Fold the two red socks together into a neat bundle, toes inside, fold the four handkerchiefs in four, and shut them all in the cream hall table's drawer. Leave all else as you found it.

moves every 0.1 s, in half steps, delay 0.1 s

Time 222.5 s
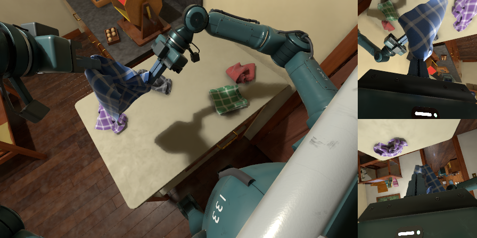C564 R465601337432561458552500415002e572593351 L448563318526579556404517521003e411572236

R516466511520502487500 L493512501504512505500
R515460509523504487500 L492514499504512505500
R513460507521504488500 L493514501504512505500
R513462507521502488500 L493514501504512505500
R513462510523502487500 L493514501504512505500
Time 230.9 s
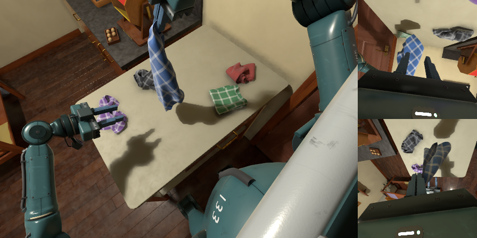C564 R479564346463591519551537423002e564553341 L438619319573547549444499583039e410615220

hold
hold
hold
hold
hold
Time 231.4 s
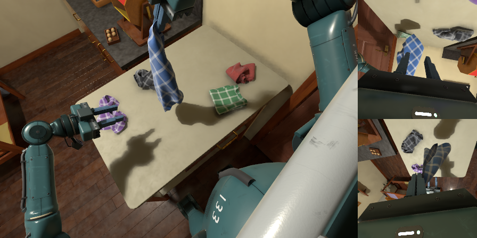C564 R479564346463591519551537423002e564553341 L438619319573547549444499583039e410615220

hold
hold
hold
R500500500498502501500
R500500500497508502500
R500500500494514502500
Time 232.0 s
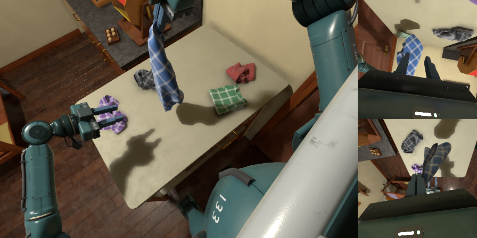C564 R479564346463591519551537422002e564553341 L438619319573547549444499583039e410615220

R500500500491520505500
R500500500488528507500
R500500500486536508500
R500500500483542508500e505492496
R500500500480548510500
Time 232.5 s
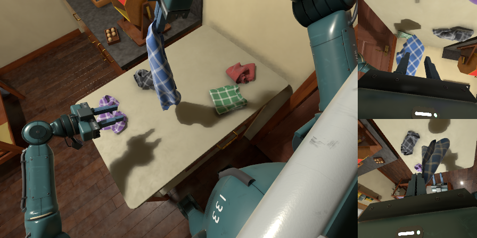C564 R479564346462591519530531410002e564553341 L438619319573547549444499583039e410615220

R500500500479554512500
R500500500477558513500
R500498500474564512500
R500498500473568514500e505492496
R500500500471570515500
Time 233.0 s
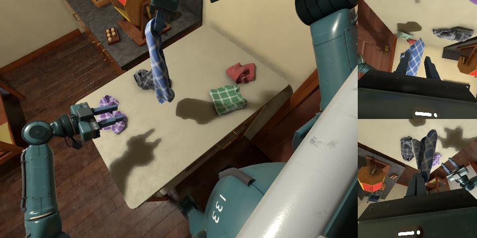C564 R479564346463591519478511403002e565551341 L438619319573547549444499583039e410615220

R500500500469572516500
R500500500469572516500
R500500500469576516500e506490495
R500500500469576516500
R500500500471574515500
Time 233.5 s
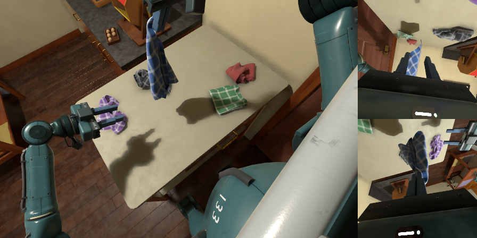C564 R479564346462591519422481440002e566550340 L438619319573547549444499583039e410615220

R501502502471570515500
R500500500471568515500e504492495
R500500500473566514500
R500498500475562514500
R500500500477556513500
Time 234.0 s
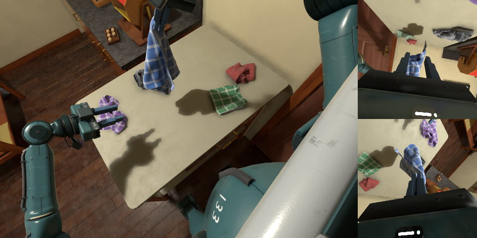C564 R479564346463591519408461506002e567548339 L438619319573547549444499583039e410615220

R500500500479552512500
R500500500482546509500
R500500500485540507500e504490495
R500500500488532507500
R500500500489524506500
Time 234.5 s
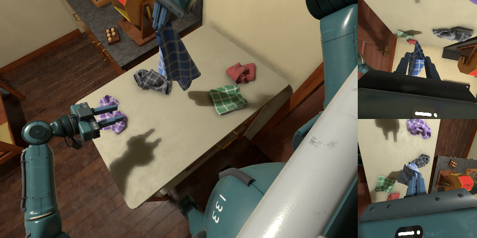C564 R479564346463591520426458553002e567547338 L438619319573547549444499583039e410615220

R500500500492516503500
R500500500497510502500
R500500500498506501500
hold
hold
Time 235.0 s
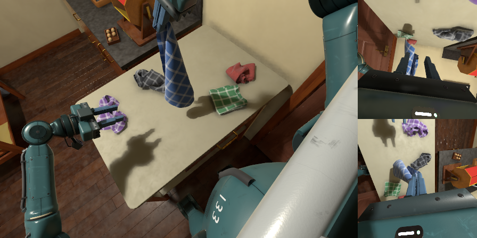C564 R479564346463591520436460565002e568546338 L438619319573547549444499583039e410615220

hold
hold
hold
hold
hold
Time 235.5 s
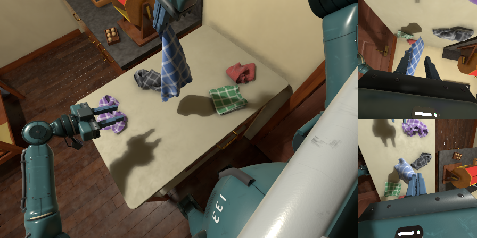C564 R479564346463591520436460566002e567546338 L438619319573547549444499583039e410615220

hold
hold
hold
hold
hold
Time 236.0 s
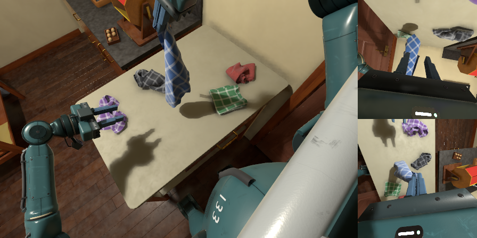C564 R479564346463591520436460566002e567546338 L438619319573547549444499583039e410615220

hold
hold
hold
hold
hold
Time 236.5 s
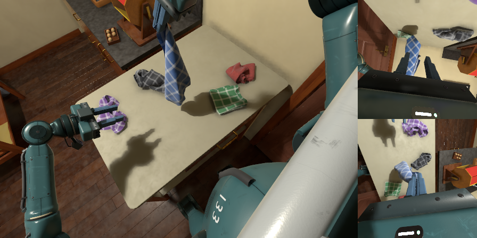C564 R479564346463591520436460566002e567546338 L438619319573547549444499583039e410615220

hold
hold
hold
hold
hold
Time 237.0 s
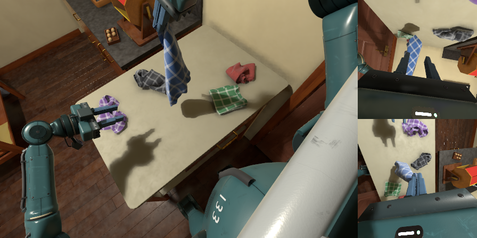C564 R479564346463591520436460566002e567546338 L438619319573547549444499583039e410615220

hold
hold
hold
hold
hold
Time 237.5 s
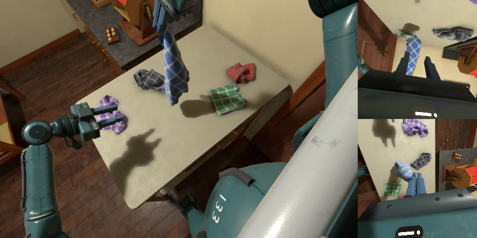C564 R479564346463591520436460566002e567546338 L438619319573547549444499583039e410615220

hold
hold
hold
hold
hold
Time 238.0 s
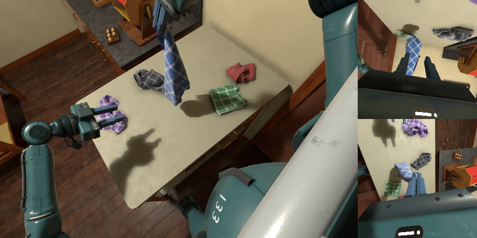C564 R479564346463591520436460566002e567546338 L438619319573547549444499583039e410615220

hold
hold
hold
hold
hold
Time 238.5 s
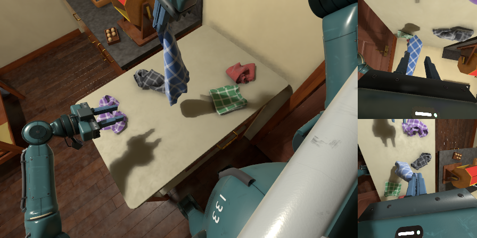C564 R479564346463591520436460566002e567546338 L438619319573547549444499583039e410615220

hold
hold
hold
hold
hold
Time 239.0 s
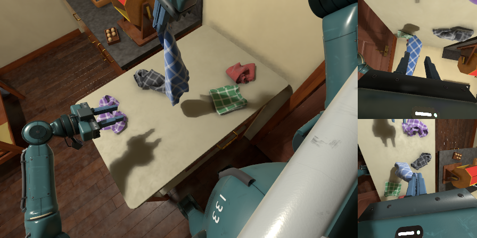C564 R479564346463591520436460566002e567546338 L438619319573547549444499583039e410615220

hold
hold
hold
hold
hold
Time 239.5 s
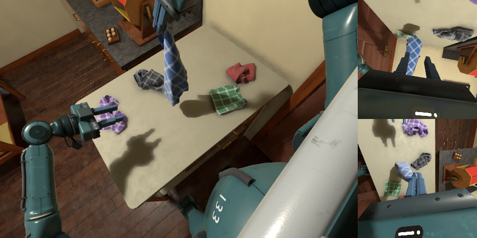C564 R479564346463591520436460566002e567546338 L438619319573547549444499583039e410615220

hold
hold
hold
hold
hold
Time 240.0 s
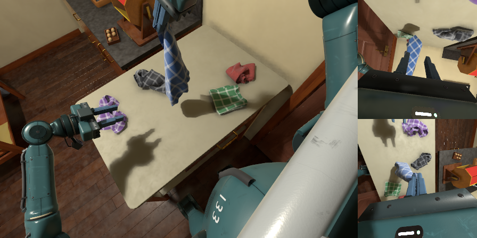C564 R479564346463591520436460566002e567546338 L438619319573547549444499583039e410615220

R498500491 L509498505504508502500
R498500481 L517496509510516503500
R498498478 L523494513512520503500
R498498478 L521494514512520503500
R498500478 L521496514511518504500
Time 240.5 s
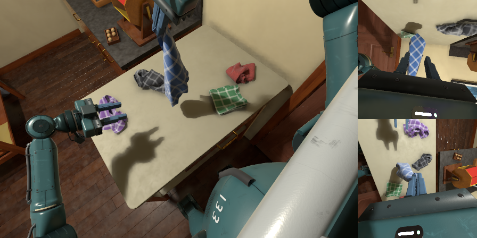C564 R479564343463591520436460566002e567545338 L441618321578545544454492589039e411616224

R497502480 L520496512511518504497
R497500480 L520496512512520503497
R498498478 L521496511512520503500
R498500478 L521496511511518504500
R498500478 L520496512511518504500
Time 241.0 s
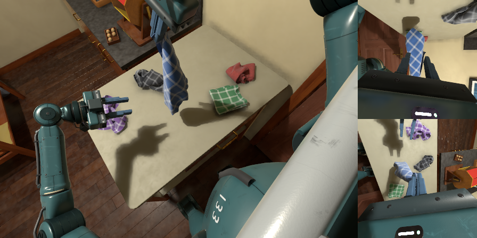C564 R478564337463591520436460566002e567544337 L447617324583543534471481594036e414616233

R497500480 L520496512512520503500
R497500480 L520496512512520503500
R498500478 L520496512512518503500
R498500478 L520496512511518504497
R497500480 L520496512511518504500
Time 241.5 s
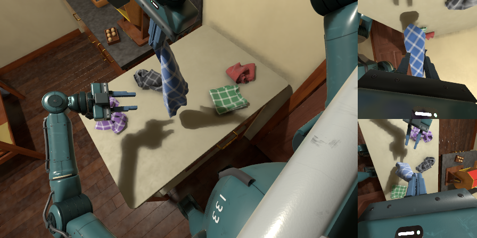C564 R478564331463591520436460565002e566543336 L452616327587542524489469594036e417615242

R497500480 L520496512512520503500
R498500478 L521496511512520503500
R498500478 L521496511512520503500
R498500478e498490491 L520496512510518503500
R497500480 L518496514511518504500
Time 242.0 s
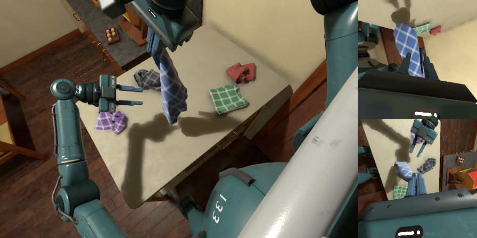C564 R477564326463591520436460566002e564542335 L458614331590543513507458591033e421613252

R498500478 L520496512512518503500
R500500480 L519498511512518503497
R497500480 L520498512511520504500
R498500481 L519496511510518503500
R499500488 L511496507507510502500
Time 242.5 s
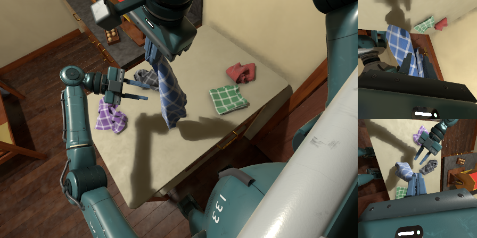C564 R477564320463591520436460566002e563540333 L463613334589545501524449583030e427609261

hold
L500500500500500500500
hold
hold
hold
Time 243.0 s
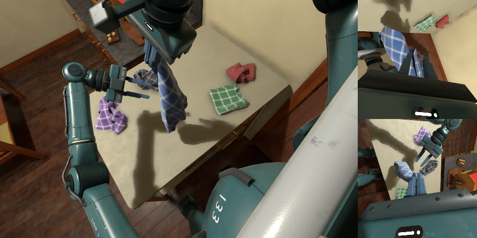C564 R477564319463591520436460565002e563540332 L464613335589545500527448581030e429607263

hold
hold
hold
hold
hold
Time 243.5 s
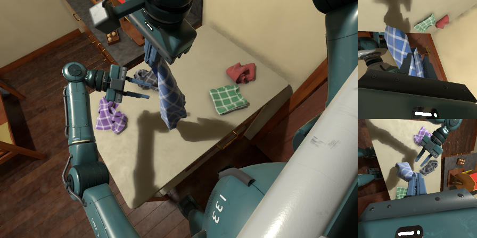C564 R477564319463591520436460566002e563540332 L464613335589545500527448581030e429607263

hold
hold
hold
hold
hold
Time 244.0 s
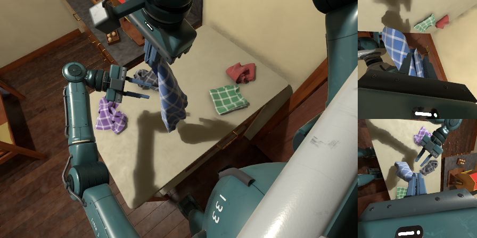C564 R477564319463591520436460566002e563540332 L464613335589545500527448581030e429608263

hold
hold
hold
hold
hold
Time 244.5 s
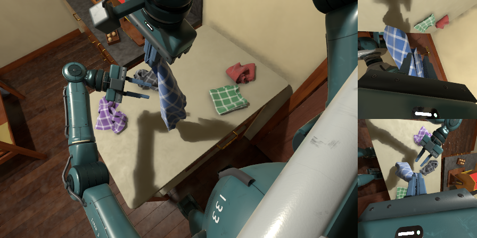C564 R477564319463591520436460566002e563540332 L464613335589545500527448581030e429607263

hold
hold
hold
hold
hold
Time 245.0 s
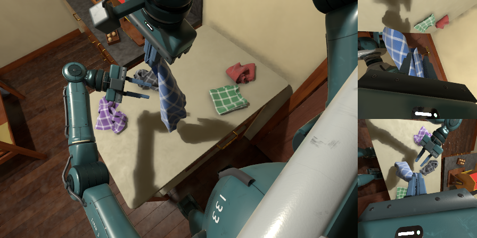C564 R477564319463591520436460566002e563540332 L464613335589545500527448581030e429607263

hold
hold
hold
hold
hold
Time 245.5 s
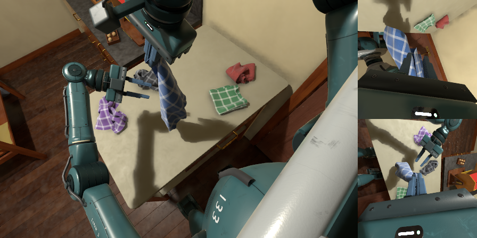C564 R477564319463591520436460566002e563540332 L464613335589545500527448581030e429607263

hold
hold
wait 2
L510504500500500500497
L522508498500500500496
L526508498
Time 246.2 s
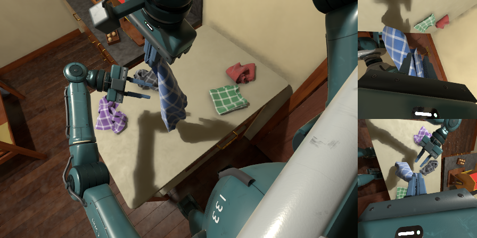C564 R476564319463591520436460566002e563540332 L465614334589545500527448581030e429608263

L526508498
L526508498e498510494
L526508498500500500496e498508494
L526508498
L527510499
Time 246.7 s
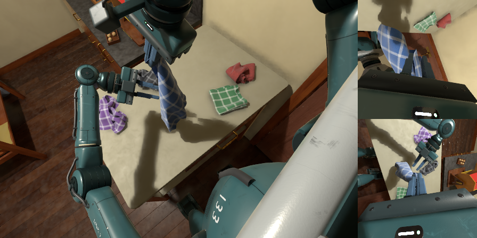C564 R477564319463591520436460566002e563540332 L472616334589545500527448581022e429611261

L526512500
L526512500
L523512500
L523512500
L523512500
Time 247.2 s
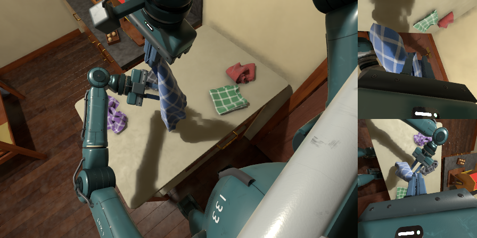C564 R477564319463591520436460566002e563540332 L479619334589545500527448581022e430615261

L523512500
L516508501
hold
hold
hold
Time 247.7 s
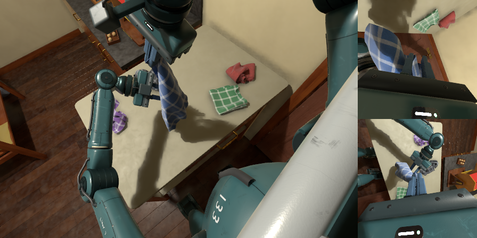C564 R477564319463591520436460566002e563540332 L483621334589545500527448581022e431617261

hold
hold
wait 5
L500500500500500500493
hold
hold
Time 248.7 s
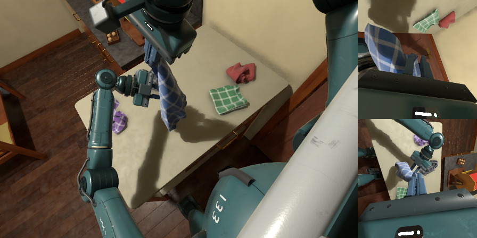C564 R477564319463591520436460566002e563540332 L483621334589545500527448581015e431617261

hold
L500500500500500500494
hold
L500500500500500500495
hold
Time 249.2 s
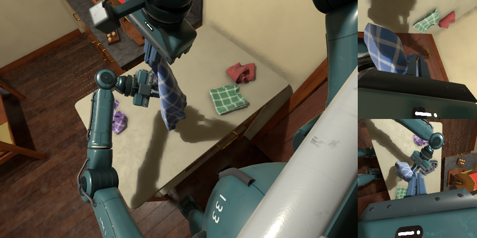C564 R477564319463591520436460566002e563540332 L483621334589545500527448581003e431617261

hold
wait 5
R505500504498496504500 L493494501494494502500
R510500510496492508500 L484490502485486504500
R511502514495490509500 L480486503482482504500
R510502513493490511500 L478488502482480504500
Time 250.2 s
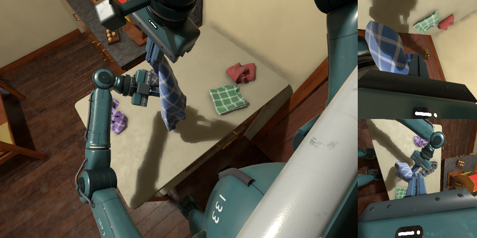C564 R478564320460590517435459564002e566541334 L482620334588547502523453585002e430616261

R509500511493490511500 L478488502482482504500
R511500511495490509500 L480486503481482505500
R511502511495490509500 L480486503481482505500
R511502511495490509500 L478488502482482504500e483480491
R510502513495490509500 L480488500482482504500
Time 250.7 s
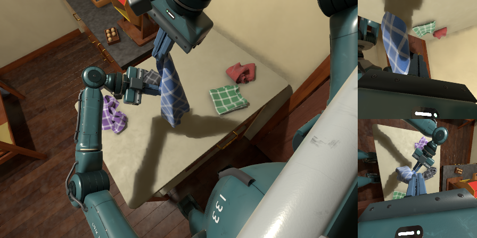C564 R480564323450586508433456560002e573547339 L476616335586551508510469595002e427613259

R510500513495490509500 L481486502482482504500
R511500514494490512500 L480488503481482505500
R513502513494490512500 L478488502481482505500
R511502511495490509500 L478488502484482505500
R511500511495490509500 L478488502484482505500
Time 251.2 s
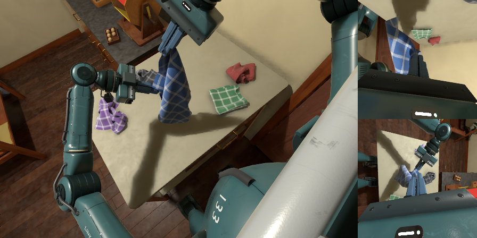C564 R483565327442581498432452556002e580554343 L470613335582556513494486599002e423608257

R511500511495490509500 L478488502482482504500
R511502514493488511500 L480486500481482505500
R513508513493488511500 L481480492486482508500
R514512515494488512500e533530507 L482474486493484513500
R517514515493486513500 L481470482495484516500
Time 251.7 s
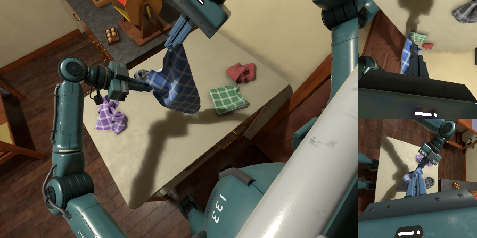C564 R486566330435575487431449552002e586562346 L465609335576563517478500598002e421603255

R518516516493486513500 L482470481494484515500
R518516516493486513500 L482472481494486515500
R517514515493486513500 L480472480492486516500
R517514515493486513500 L480470480492484516500
R517516515493486513500 L481470479494484515500
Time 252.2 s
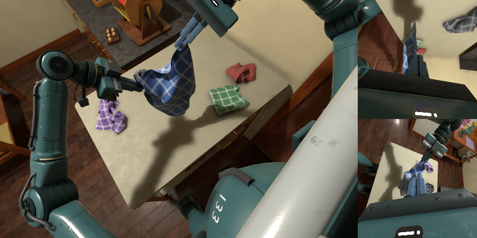C564 R491570335429565474431444547002e595572348 L460601330563575523464502593002e416595250

R518516516493486513500 L481470479494484515500
R518514516493486513500 L480470480494486515500
R518514516493486513500 L480470480495486516500
R517516515491488512500 L481472479495484516500e494462489
R513516510495492506500 L492478481496486518500e496466488
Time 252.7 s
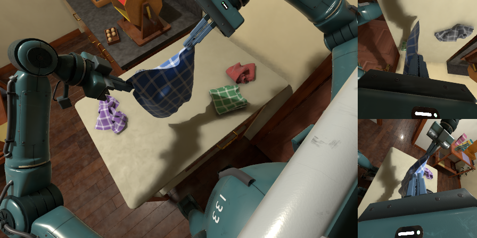C564 R496574339426554460433438542002e600581348 L454593324547584526451500587002e414587247

R512516509 L502484483499490521500e498470491
R511516507 L506488482500492523500
R509516505 L506486482500492523500
R509516505 L506486482500490523500
R508516507 L506486482500490523500
